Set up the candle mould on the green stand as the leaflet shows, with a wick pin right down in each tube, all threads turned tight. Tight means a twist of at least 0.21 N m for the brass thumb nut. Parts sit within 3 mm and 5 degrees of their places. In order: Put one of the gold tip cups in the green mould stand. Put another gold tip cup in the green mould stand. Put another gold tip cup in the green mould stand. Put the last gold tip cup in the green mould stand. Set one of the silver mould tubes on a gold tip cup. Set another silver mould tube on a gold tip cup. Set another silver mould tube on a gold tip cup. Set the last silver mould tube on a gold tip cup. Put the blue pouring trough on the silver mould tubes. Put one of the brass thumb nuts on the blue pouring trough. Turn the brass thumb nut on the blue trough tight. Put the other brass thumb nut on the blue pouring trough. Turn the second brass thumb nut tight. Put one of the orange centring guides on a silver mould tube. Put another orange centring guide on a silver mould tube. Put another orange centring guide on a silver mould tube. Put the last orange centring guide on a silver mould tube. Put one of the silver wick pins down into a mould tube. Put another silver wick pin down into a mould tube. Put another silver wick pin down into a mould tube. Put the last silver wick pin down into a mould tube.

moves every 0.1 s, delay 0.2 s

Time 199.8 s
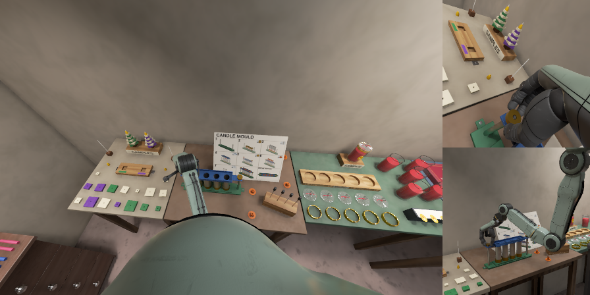C551 R447689362500600500452500588023t519532649i531574650m508574650r487548580e492665263

R499499501500534500500t508540483i497482493m499482491r500500497
R500499501500535500500m499480491r500500497
R501499501500530499500t514539483i497484494r500500497
R502499501500516499500t515538484i497487495m497478490r500500497
Rt513536485i497489496r500501497
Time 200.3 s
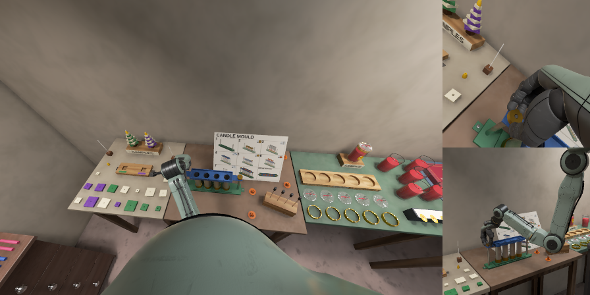C551 R447689362499600500504500600018t513537647i532570648m510577650r487549575e489665262

Rt513535486i497491496r500501497
Rt513534486m499479490r500501497
R502499501500505500500t512532488m500481492r500501497
R502499501500517500500
R501499501500522500500t512533487i497488496r500502499
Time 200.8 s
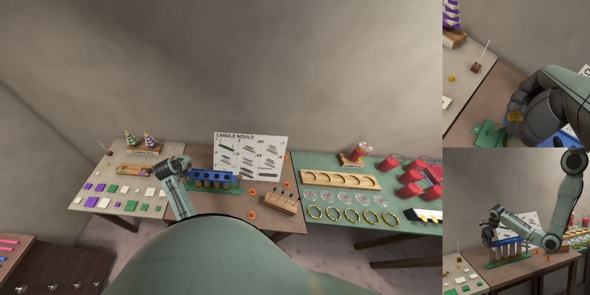C551 R447689362500600500519500598017t516537648i531571649m507576649r487550569e487665263

R502499501500514499500
hold
hold
Rt509520494i498493497m500488495
Rt502503499i500499499m500498499
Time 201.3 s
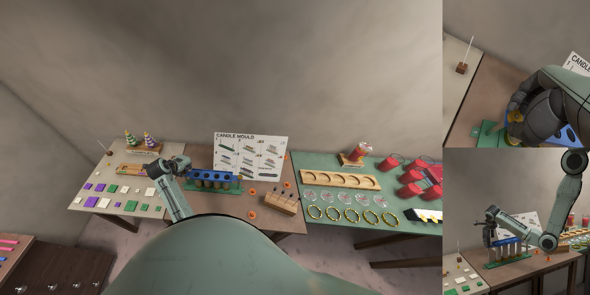C551 R447689362500600501539499592017t514537647i531571649m507576650r487552568e484664266

Rt500499500i500501500m500501500
R503499500
Rt501500500i499501500m500501500
Ri499501500m500501500
Rt501498500i499503500m500504500
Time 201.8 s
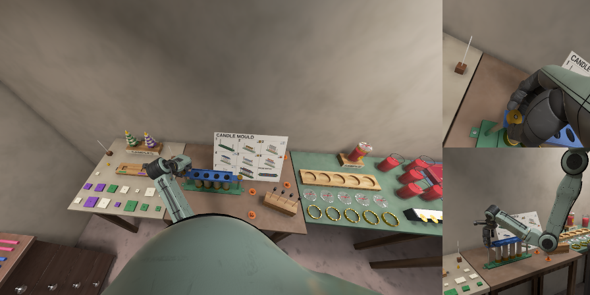C551 R447689362500600501540499592022t514534648i532573649m507577650r487552568e484664266

Rt503496500i499506500r500498505
Rt505496500i499507500m501503500r500497508
Rt504498501r500497508
R500495500t502500501i500502501m501500500r500499506
R499487500r500500504
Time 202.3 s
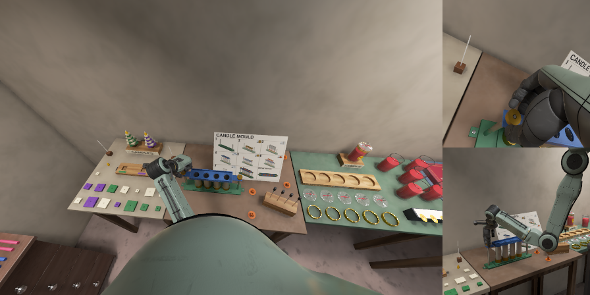C551 R448689362500600500540500592032t518530648i530581649m507581650r487549575e484664266

R506482500t501503500i500498501m501496500r500500503
R518482500t501506500i500495500m500495500
R531485500t501506499i500497499m500498499
R543490499t502518496i499492498m500493497r500500498
R550495499t500501500i500498500m500499500r500500501
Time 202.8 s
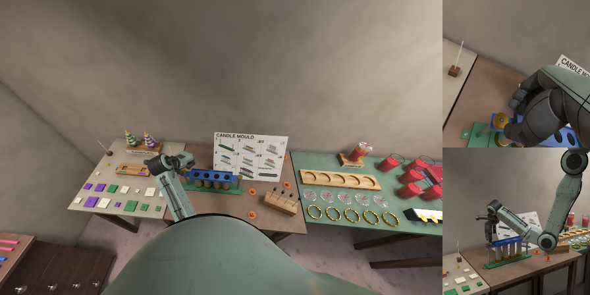C551 R453681362500600500540500592025t519534649i530578650m508578650r487548579e484663267

R551497500500499500500t500505498i500497499m500496499r500500499
R552498500t499492502i501502501m500502502r500500501
R552499500
R552500500m500502501
R552500500
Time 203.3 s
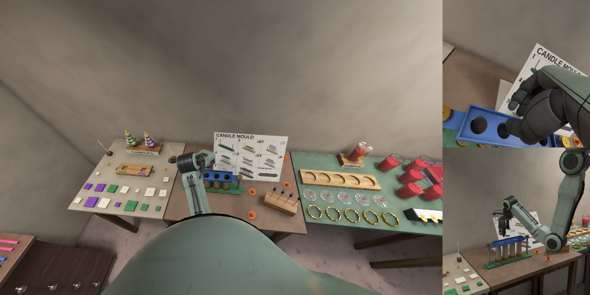C551 R483679362499600500539500592019t520538648i531576650m508575650r487548579e494666261

R552499500500499499500
R551500500
R551500500
R552500499
R552500500
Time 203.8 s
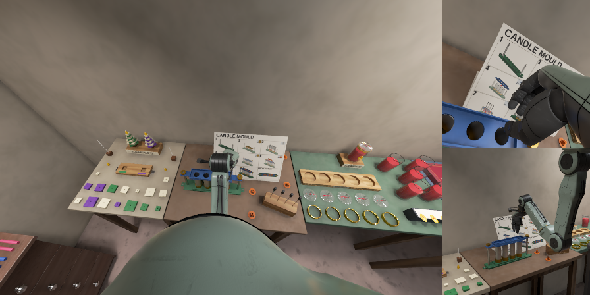C551 R509679362499600500538500593021t519536649i531576650m508576650r487548579e498666259

R552500500500499499500
R551500500
R551501500
R551503500
R551508499
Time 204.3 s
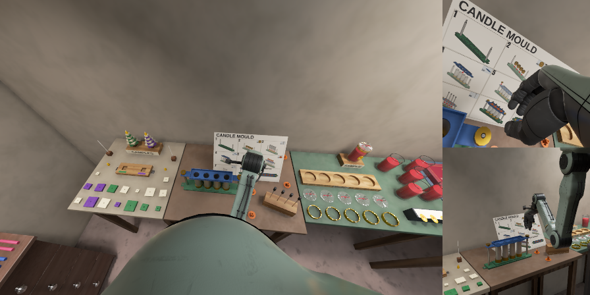C551 R538679362500600500537500593021t519536649i531576650m508576650r487548579e504665262

R550513499500499500500
R549517500
R548520500
R546522500
R544525500
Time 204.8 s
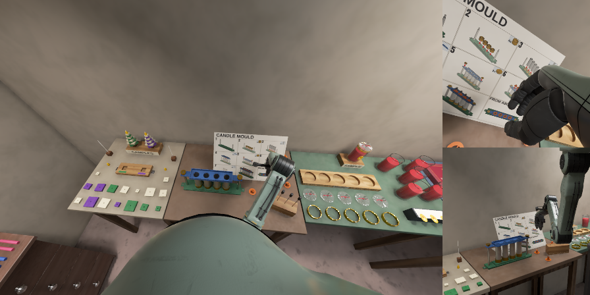C551 R568687362499600499535501594021t519536649i531576650m508576650r487548579e516662269

R544527500
R543528500501500498500
R541530500
R535531500
R528531500500500499500
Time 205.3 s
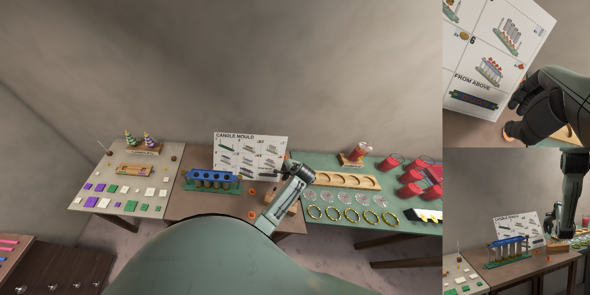C551 R591700362499600500535500594021t519536649i531576650m508576650r487548579e524660272

R519527500
R510520500
R503512501
R500505501
hold
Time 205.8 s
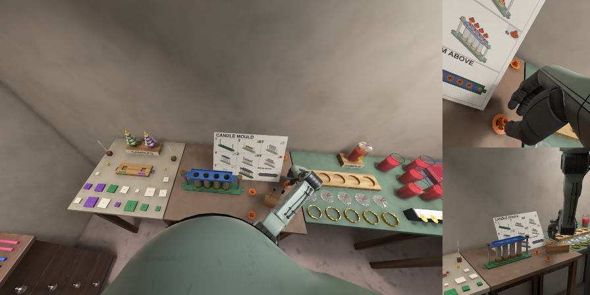C551 R603714361500600500535501594021t519536649i531576650m508576650r487548579e532656275

hold
hold
R499506499
R499512499
R499515499
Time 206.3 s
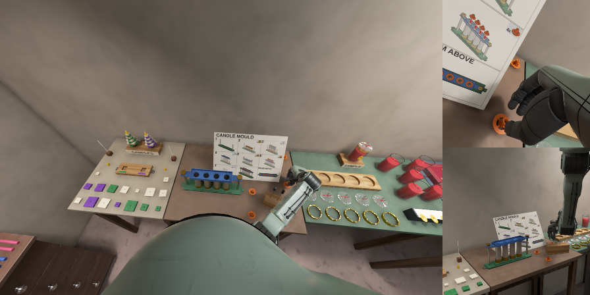C551 R602716361500600500535500594021t519536649i531576650m508576650r487548579e532656275

R499514499t500502500i500498500m500498500
R500513499t500506500i500495500m500495500
R500511500i500495500
Rt500505500i500495500m500495500
R500502500t500504500i500495500m500495500
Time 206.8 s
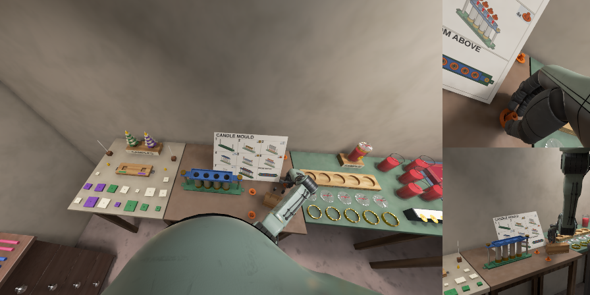C551 R602723361500600500535500594013t520540649i531572650m508572650r487548579e532656275

R500500500t500504500i500495500m500495500
Rt500505500i500494500m500495500
Rt500502499i499499499m500499499
Rt500506497i499498498m500498498r500500499
Rt501510496i499497498m500496497r500500496
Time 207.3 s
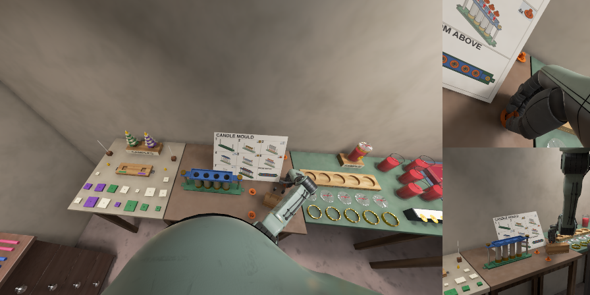C551 R602723361500600500535500594005t520543650i531567651m508568651r487548579e532656275

Rt501511497i499495499
R500499500r500500496
R499491500i499495498r500500497
R498482500t501509497r500500497
R495472499500499500500r500500497
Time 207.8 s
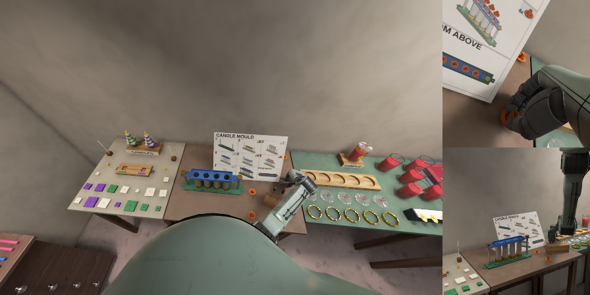C551 R602722361500600500535500594004t520545649i531567650m508568650r487549574e531656275

R490463499r500501497
R483458499500499501500
R477456499500499501500r500501497
R472455499499498501500
R469457499499498501500
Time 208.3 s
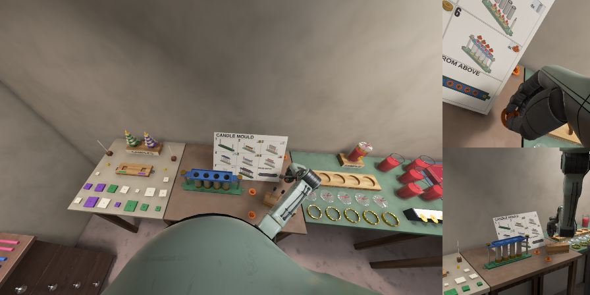C551 R596704361500600501534499594004t520545648i531567650m508568650r487549571e528658273

R467458499500497501500r500502499
R465461498499497501500
R462464498499497501500
R459468498499497501500
R454478498499496501500
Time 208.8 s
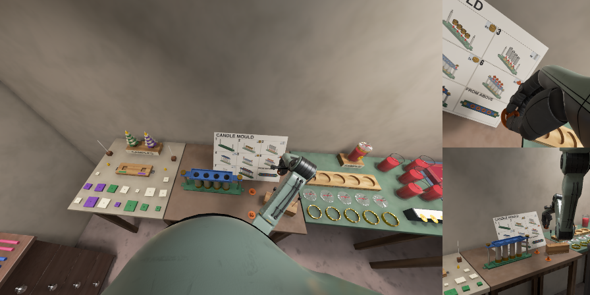C551 R577679360501600501530499596004t520545648i531567650m508568650r487552568e521661271

R450489498499495501500
R447495498500494501500
R446499497500494501500
R447501497499495501500
R447501497499495501500
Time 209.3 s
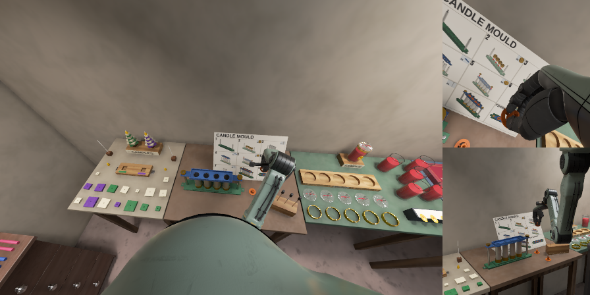C551 R550673358501600500521499598004t520545648i531567650m508568650r487552568e511664266

R447501498500495501500
R447502498500496501500
R448505497500496501500
R450510497500496501500
R460518497500497501500
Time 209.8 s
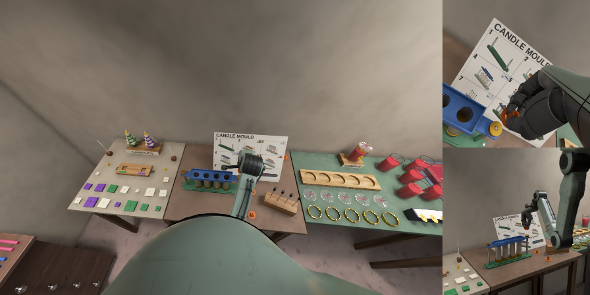C551 R521674357501600500513500599004t520545648i531567650m508568650r487552568e502666258

R472523498500497501500
R486522499
R496517500
R499509500
hold
